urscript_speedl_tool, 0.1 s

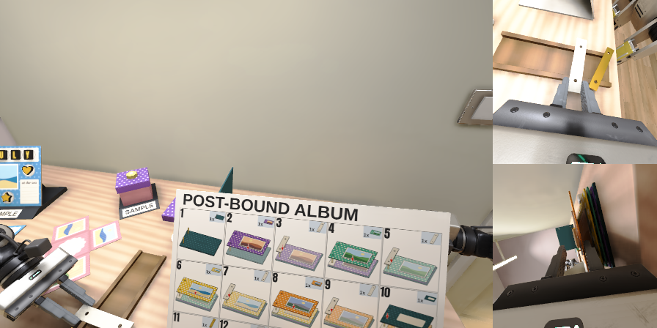R 396 423 404, -87 15 47, 14 99 -4, 34. L -331 457 212, 71 68 -20, -27 0 -96, 23. Base. Camera 1275, 0 49 87, 100 0 0

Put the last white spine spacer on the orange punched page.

speedl(in_tool([0.009, -0.010, 0.005, -0.70, -0.02, 0.01]), a=5) # right
rq_move(176) # right
speedl(in_tool([0.094, -0.002, -0.075, 0.06, 0.00, -0.06]), a=5) # left
rq_move(211) # left
set_base([0.000, 0.000, 0.00])
